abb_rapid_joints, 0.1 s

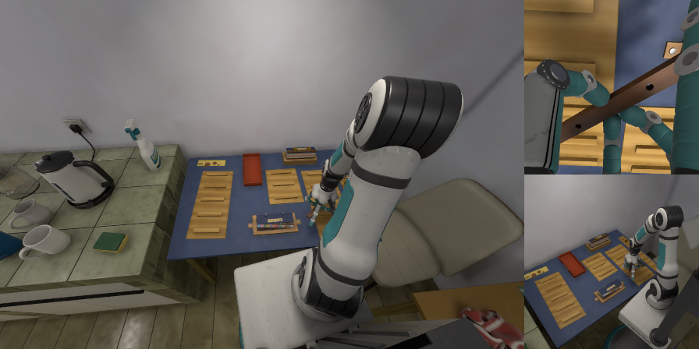R joints 31 18 135 -1 27 -59, 373 -190 96, -1 -1 -100, 87 49 -1, 17, tips 0 -17 132, 98 -32 141, 9 13 132, -9 13 133, -99 -32 141. Torso joints 702. Base. Camera 16 167 844, 62 -16 -77, -24 -97 0
MoveAbsJ [30.8,18.5,134.8,-1.5,26.7,-58.8], vmax, fine, tool0;
g_MoveTo 17.0;
Set_thumb [0.0,-17.0,132.1];
Set_index [98.2,-31.7,141.2];
Set_middle [9.4,13.5,132.0];
Set_ring [-9.0,13.3,132.7];
Set_little [-98.9,-32.4,140.6];
Set_torso [702.5];
Set_base [0.0,0.0,0.0];

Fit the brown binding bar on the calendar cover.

MoveAbsJ [24.1,17.0,137.2,-0.5,26.6,-44.0], vmax, fine, tool0;
g_MoveTo 2.5;
Set_thumb [0.0,-14.7,130.3];
Set_index [102.2,-32.9,138.1];
Set_middle [9.4,10.5,131.0];
Set_ring [-9.0,10.3,130.7];
Set_little [-102.2,-33.5,138.0];
